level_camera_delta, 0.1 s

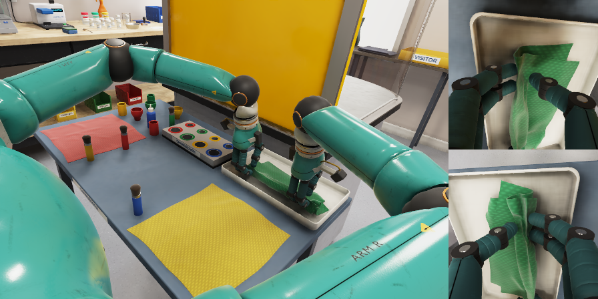R 227 428 540, 19 96 18, -67 26 -69, 13, tips 0 -16 145, 12 14 147, -12 15 147. L 101 433 661, 19 97 18, 67 -26 70, 13, tips 0 16 145, 12 -14 147, -12 -15 146. Base. Camera 470, 3 50 86, 100 -7 0

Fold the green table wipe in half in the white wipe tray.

R501499501500500501504t500498500i500502500m500502500 L500499500499500501506t500503500i500497500m500498500 B500500500
